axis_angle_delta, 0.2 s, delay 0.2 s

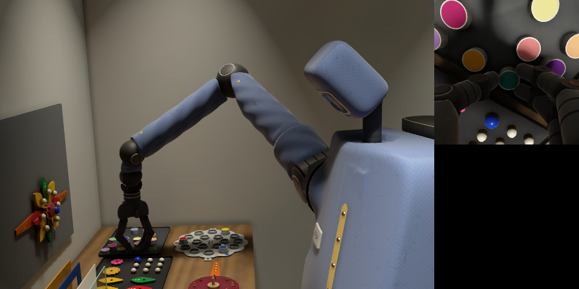R 581 -768 31, 1 0 -100, -95 -32 0, 20, tips 0 -21 176, 15 21 178, -15 21 178. Base. Camera 523 941 707, -14 -97 -18, -99 15 -4

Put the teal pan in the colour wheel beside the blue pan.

position: -0.2 0.0 2.0; gripper: 0.5; thumb: 0.0 0.8 -0.3; index: 0.0 -0.6 -0.2; middle: 0.0 -0.5 -0.2
base: 0.0 0.0 0.0
